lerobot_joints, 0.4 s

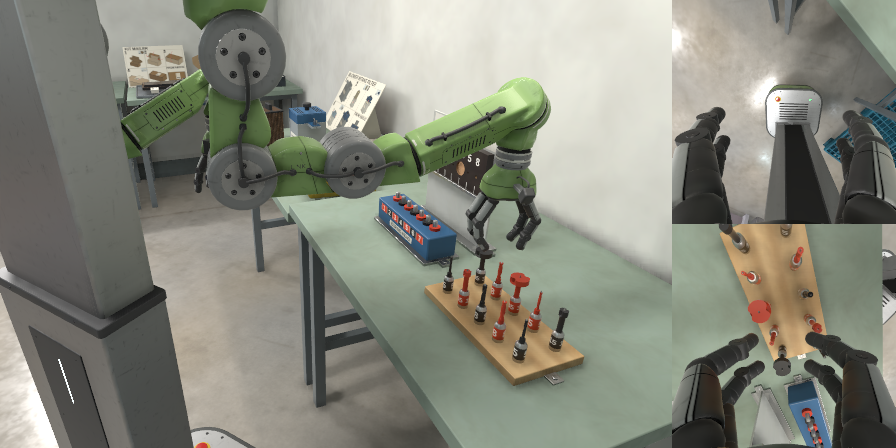R joints 45 -5 82 34 123 144 -47, 402 -521 163, 0 0 -100, -57 82 1, 52, tips 18 -36 147, 18 32 147, -18 32 147, -18 -32 147. L joints -27 -65 96 86 112 158 -132, 307 83 167, 0 0 -100, 0 -100 0, 126, tips 18 74 147, 18 -74 147, -18 -74 147, -18 74 147. Torso joints 747. Base. Camera -438 -663 588, 77 46 -44, 52 -86 0
{"right_j1.pos": 45.1, "right_j2.pos": -4.8, "right_j3.pos": 81.8, "right_j4.pos": 33.5, "right_j5.pos": 123.1, "right_j6.pos": 143.8, "right_j7.pos": -47.1, "right_grip.pos": 41, "right_thumb_x.pos": 18.4, "right_thumb_y.pos": -35.7, "right_thumb_z.pos": 147.1, "right_index_x.pos": 18.4, "right_index_y.pos": 32.1, "right_index_z.pos": 147.1, "right_middle_x.pos": -18.4, "right_middle_y.pos": 32.1, "right_middle_z.pos": 147.1, "right_ring_x.pos": -18.4, "right_ring_y.pos": -32.1, "right_ring_z.pos": 147.1, "left_j1.pos": -26.8, "left_j2.pos": -65.5, "left_j3.pos": 95.9, "left_j4.pos": 85.8, "left_j5.pos": 111.6, "left_j6.pos": 157.5, "left_j7.pos": -131.6, "left_grip.pos": 100, "left_thumb_x.pos": 18.4, "left_thumb_y.pos": 74.0, "left_thumb_z.pos": 146.6, "left_index_x.pos": 18.4, "left_index_y.pos": -74.1, "left_index_z.pos": 146.5, "left_middle_x.pos": -18.4, "left_middle_y.pos": -74.1, "left_middle_z.pos": 146.5, "left_ring_x.pos": -18.4, "left_ring_y.pos": 74.1, "left_ring_z.pos": 146.5, "t1.pos": 746.6, "forward.pos": 0.0, "left.pos": 0.0, "turn_left.pos": 0.0}

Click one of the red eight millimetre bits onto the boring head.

{"right_j1.pos": 45.1, "right_j2.pos": 0.2, "right_j3.pos": 79.2, "right_j4.pos": 29.9, "right_j5.pos": 125.2, "right_j6.pos": 140.9, "right_j7.pos": -54.9, "right_grip.pos": 34, "right_thumb_x.pos": 18.4, "right_thumb_y.pos": -30.7, "right_thumb_z.pos": 146.5, "right_index_x.pos": 18.4, "right_index_y.pos": 30.4, "right_index_z.pos": 146.8, "right_middle_x.pos": -18.4, "right_middle_y.pos": 30.4, "right_middle_z.pos": 146.8, "right_ring_x.pos": -18.4, "right_ring_y.pos": -30.4, "right_ring_z.pos": 146.8, "left_j1.pos": -26.8, "left_j2.pos": -65.5, "left_j3.pos": 95.9, "left_j4.pos": 85.9, "left_j5.pos": 111.6, "left_j6.pos": 157.6, "left_j7.pos": -131.6, "left_grip.pos": 100, "left_thumb_x.pos": 18.4, "left_thumb_y.pos": 74.0, "left_thumb_z.pos": 146.6, "left_index_x.pos": 18.4, "left_index_y.pos": -74.1, "left_index_z.pos": 146.5, "left_middle_x.pos": -18.4, "left_middle_y.pos": -74.1, "left_middle_z.pos": 146.5, "left_ring_x.pos": -18.4, "left_ring_y.pos": 74.1, "left_ring_z.pos": 146.5, "t1.pos": 746.7, "forward.pos": 0.0, "left.pos": -0.2, "turn_left.pos": 0.0}
